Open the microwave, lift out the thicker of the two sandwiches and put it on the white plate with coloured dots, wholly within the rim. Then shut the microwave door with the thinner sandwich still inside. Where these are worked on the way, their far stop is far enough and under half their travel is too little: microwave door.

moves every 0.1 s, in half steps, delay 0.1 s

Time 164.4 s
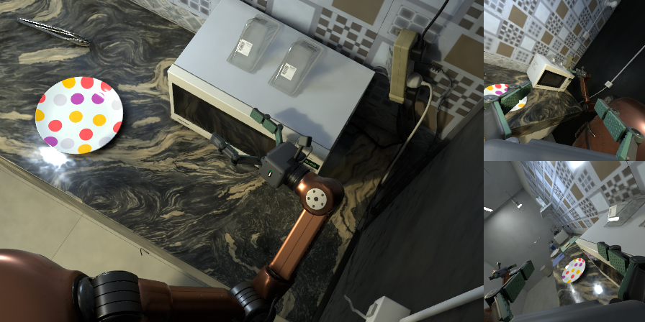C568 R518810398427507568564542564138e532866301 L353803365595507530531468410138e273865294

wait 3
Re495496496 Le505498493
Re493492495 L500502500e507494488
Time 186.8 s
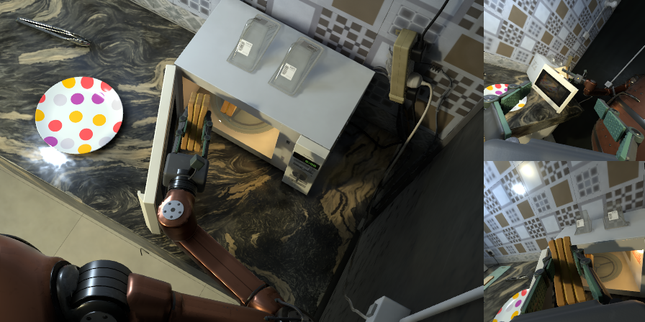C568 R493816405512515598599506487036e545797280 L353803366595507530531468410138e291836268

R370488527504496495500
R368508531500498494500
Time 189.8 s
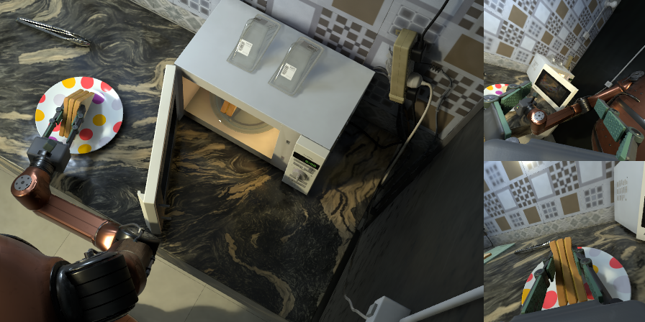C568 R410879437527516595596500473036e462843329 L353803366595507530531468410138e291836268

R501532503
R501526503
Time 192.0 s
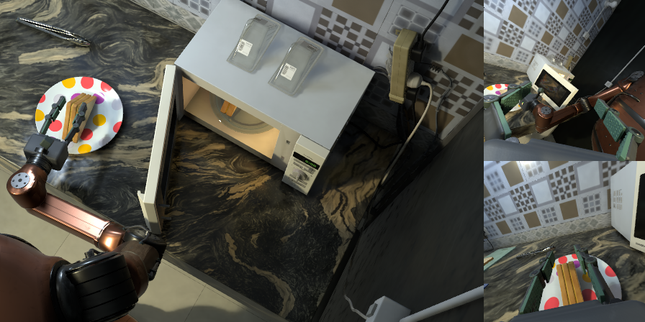C568 R413864432530517594595500469041e468844326 L353803366595507530530468410138e291836268

R593436430503530499500
R598440428503532499488
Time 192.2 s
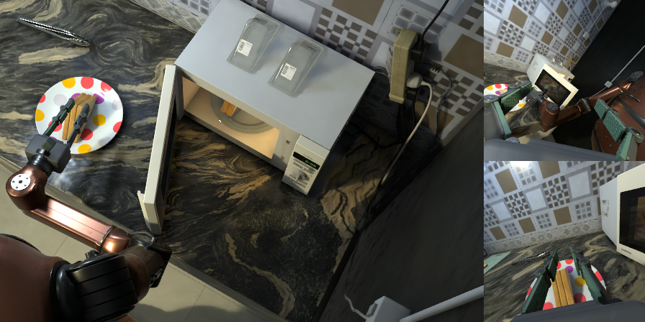C568 R418860428535517592593500464028e470845324 L353803366595507530530468410138e291836268

R600440429503534499500
R601440427503534499500
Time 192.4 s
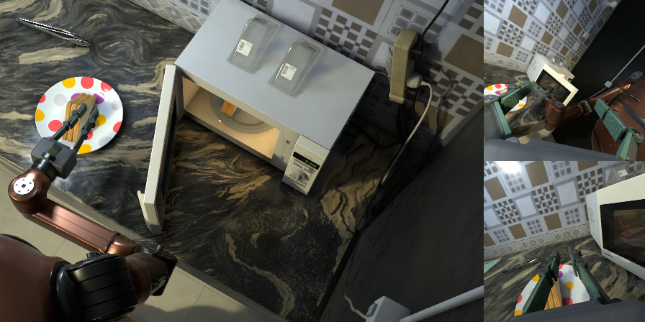C568 R429854420545517588589500454020e474846318 L353803366595507530530468410138e291836268

R601438427503534499500
R598438428501534498500e511510453
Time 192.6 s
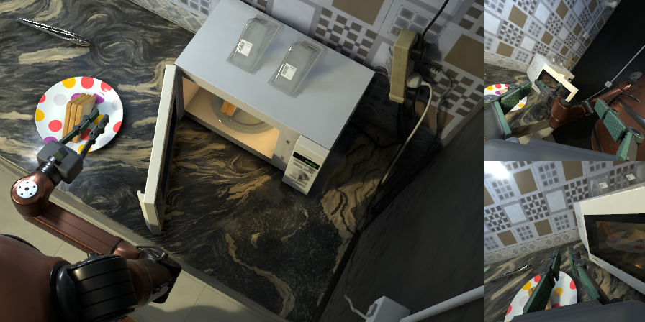C568 R435850415551517584585500448020e475847316 L353803366595507530530468410138e291836268

R593438435501532498500e498512444
R589444442501530498500e482516429
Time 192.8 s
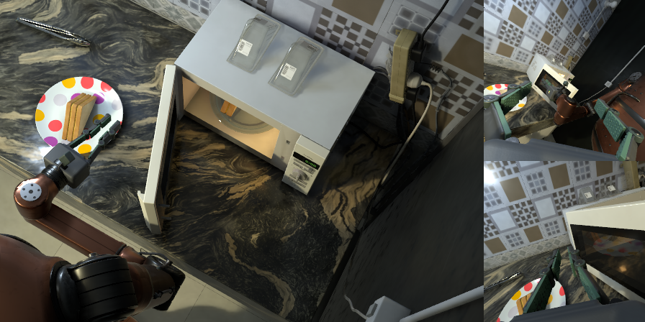C568 R445843408560517578579500439020e477848310 L353803366595507530530468410138e291836268

R583454450501524498500e490512436
R580464458501518498500
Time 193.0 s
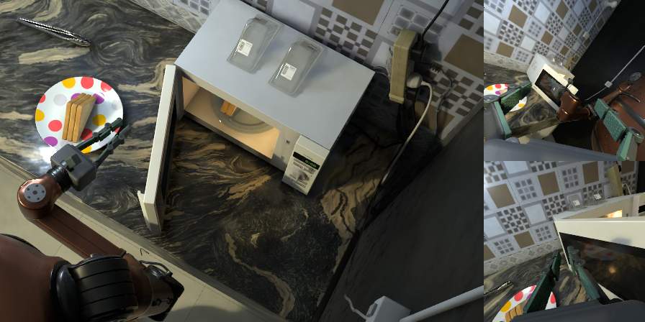C568 R453839403566517573574500433020e476849303 L353803366595507530530468410138e291836268

R579478468503512499500
R581490473
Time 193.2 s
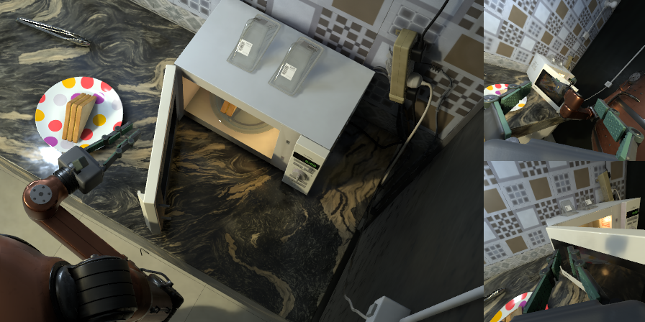C568 R459836400569517571572500430020e478849300 L353803365595507530530468410138e291836268

R581498467500500500500
R583498457500496500500
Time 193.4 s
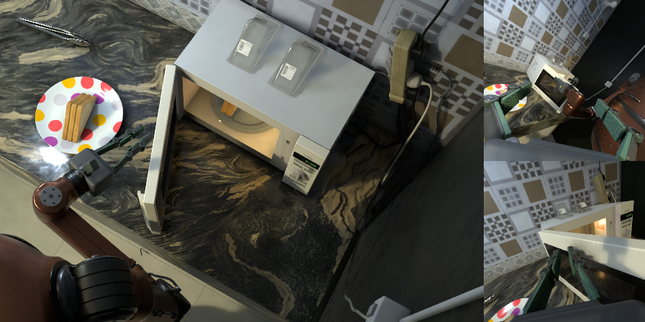C568 R466836398569517570571500430019e483848296 L353803366595507530530468410138e291836268

R597498447498492499500
R612498446499492502500
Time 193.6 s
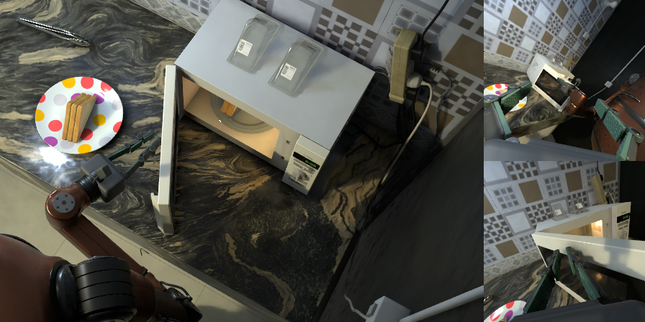C568 R471836395568517571572500431019e487847293 L353803366595507530530468410138e291836268

R626500456497490501500
R632500467497490501500
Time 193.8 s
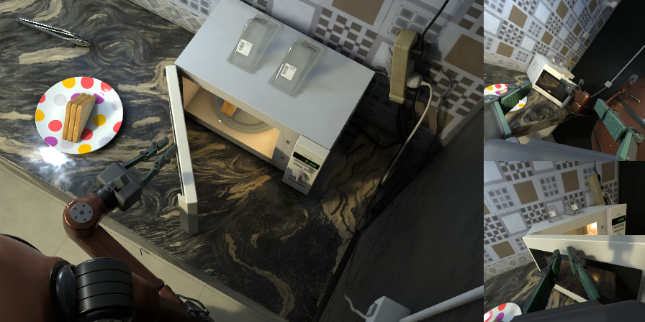C568 R484836389565518574575500434020e502841281 L353803365595507530530468410138e291836268

R635498483497490501500
R634498496499490502500e620398437
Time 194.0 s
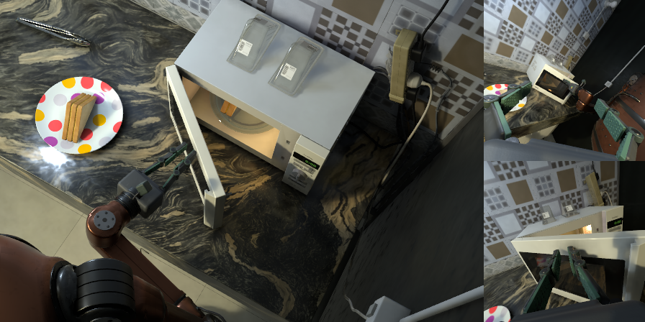C568 R496836387563519576577500436020e513833274 L353803366595507530530468410138e291836268

R633498510499490502500
R633500521497488501500
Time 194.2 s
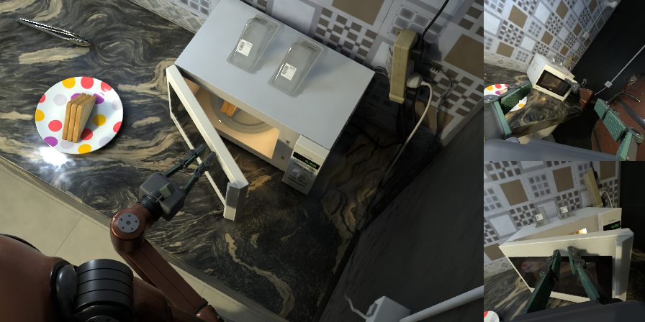C568 R505836387561519577579500438020e518829271 L353803365595507530531468410138e291836268

R626500533497490501500 L500500500
R615498540497490501500
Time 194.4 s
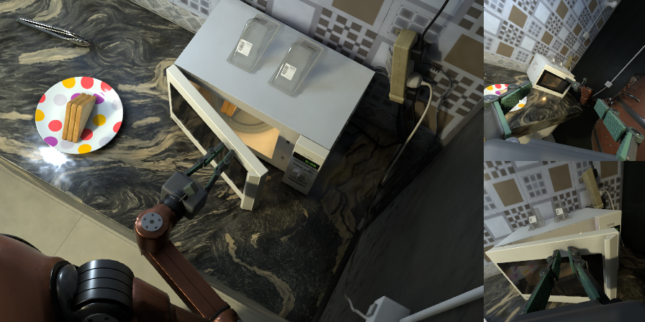C568 R519836390557520580581500442020e531815266 L353803365595507530531468410138e291836268

R594498540499492502500
R574498537499492502500
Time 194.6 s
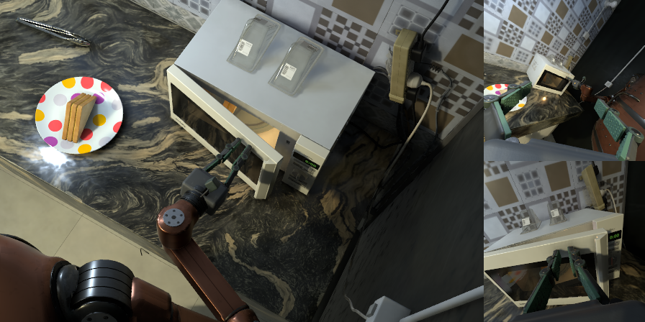C568 R528835394555521581583500444020e536809266 L353803366595507530531468410138e291836268

R555500530
R541500526500496500500
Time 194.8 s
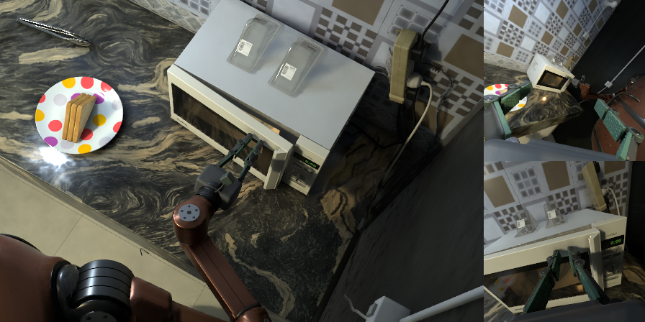C568 R533835397553521582584501446020e538805266 L353803366595507530531468410138e291836268

R535500522498498499500
R527500519498498499500
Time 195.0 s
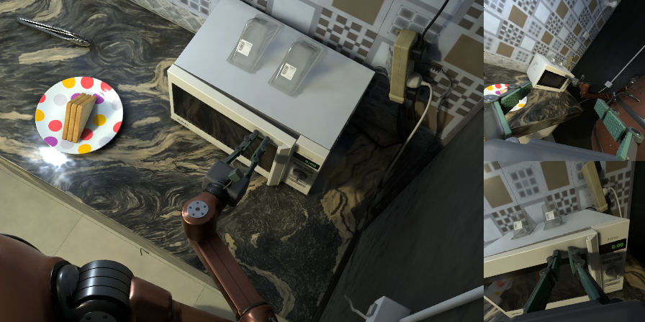C568 R535835398552522583585500447020e539804267 L353803365595507530531468410138e291836268

R523500517
R520500514
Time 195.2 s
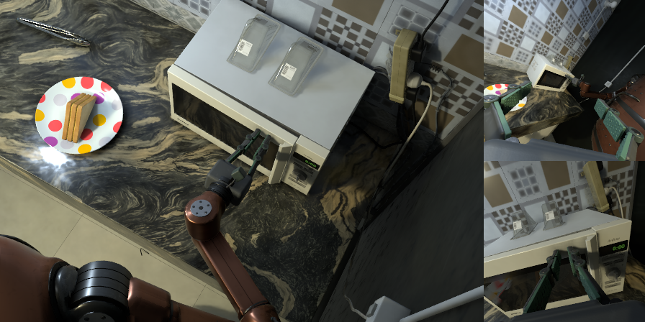C568 R537835400552522583585500447020e540803268 L353803365595507530531468410138e291836267

R510502508500500500500
hold
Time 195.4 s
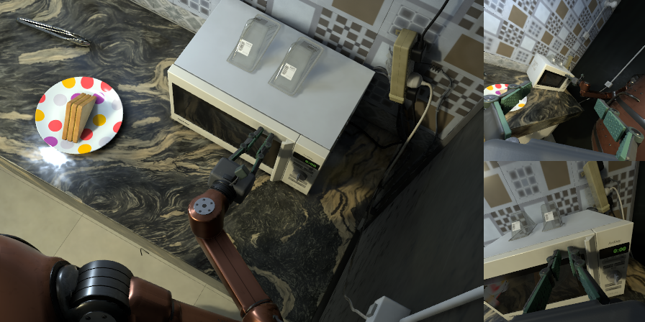C568 R538835400551522583585500448020e540803268 L353803365595507530531468410138e291836268

hold
hold
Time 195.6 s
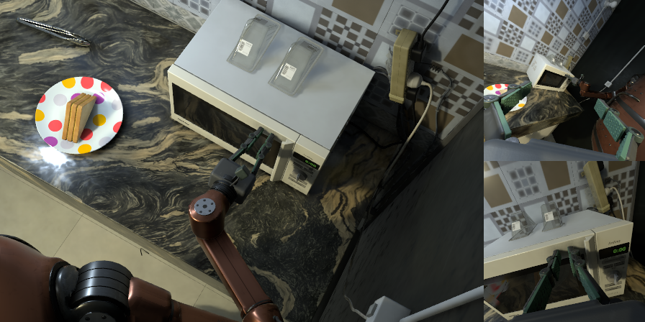C568 R538835400551522583585500448020e540802267 L353803365595507530530468410138e291836268

hold
R494500487500502500507
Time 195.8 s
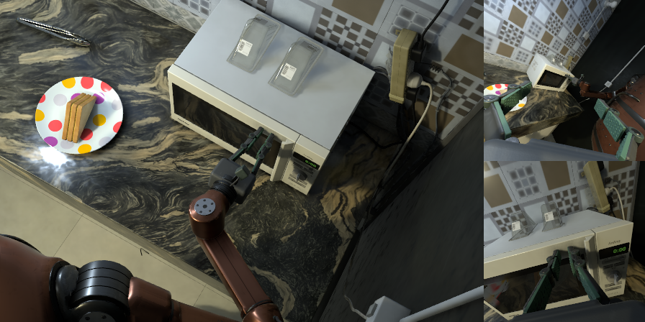C568 R538835400551522583585500448020e540802267 L353803365595507530531468410138e291836268

R482498468500502500521
R460494436500502500500
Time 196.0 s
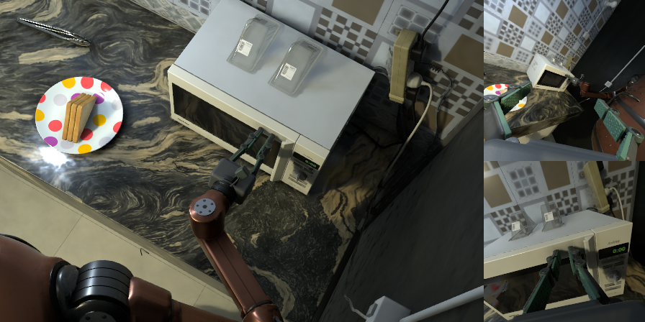C568 R537835398551522583585500447026e540802266 L353803366595507530531468410138e291836268

R444488410500502500528
R435486396e478492428
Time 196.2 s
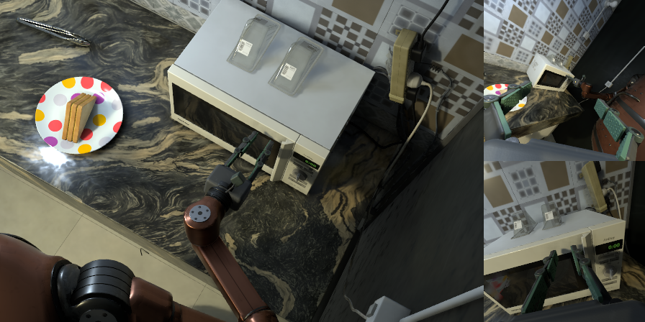C568 R533834391552522583585500447043e538802261 L353803366595507530531468410138e291836268

R438486399500502500517e476492429
R448490416e478492440
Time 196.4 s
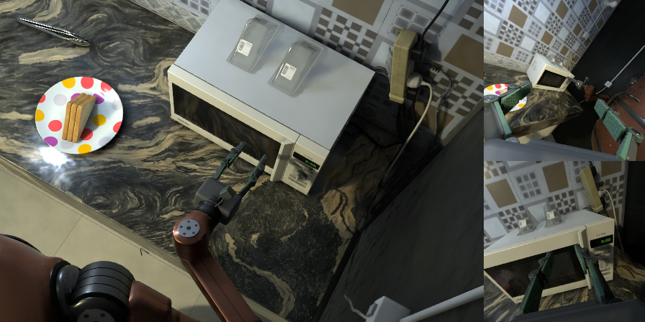C568 R527833382552522583585500447060e537801254 L353803365595507530530468410138e291836268

R461492438e480494456
R477496464
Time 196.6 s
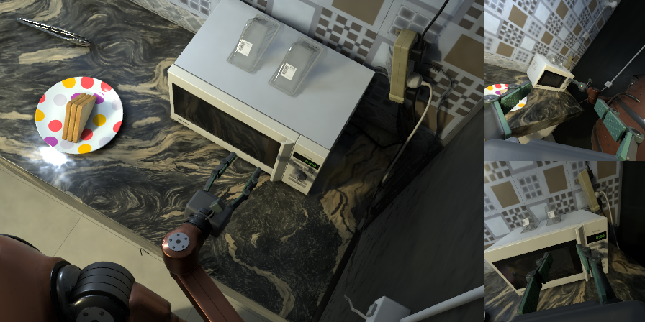C568 R524833377552522582585500447060e536801252 L353803365595507530531468410138e291836268

hold
hold
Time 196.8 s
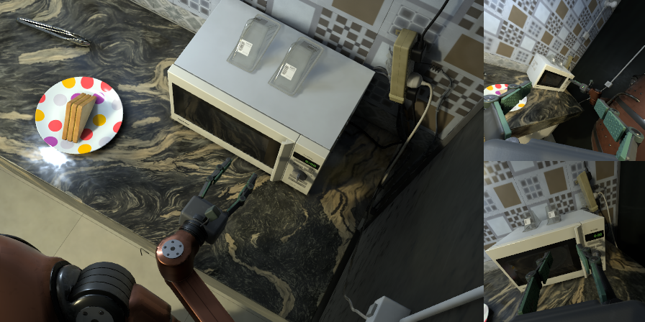C568 R522832374552522582584500446060e534800248 L353803365595507530531468410138e291836268

hold
hold
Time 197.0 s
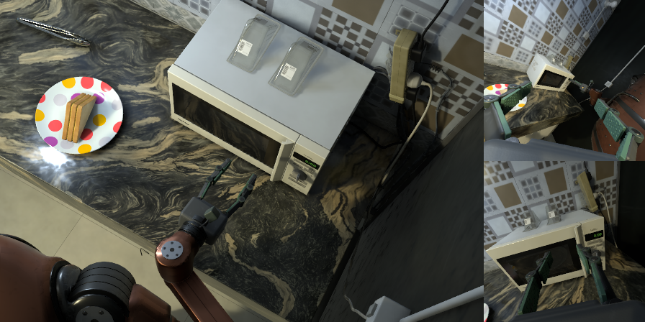C568 R522832374552522582584500446060e534800248 L353803366595507530531468410138e291836268

hold
hold
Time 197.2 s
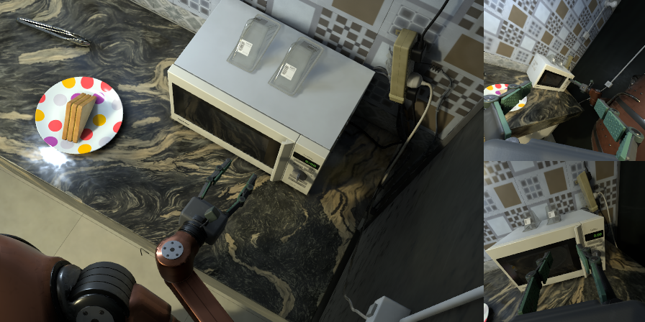C568 R522832374552522582584500446060e534800248 L353803365595507530531468410138e291836268

R500498500500502500500
hold
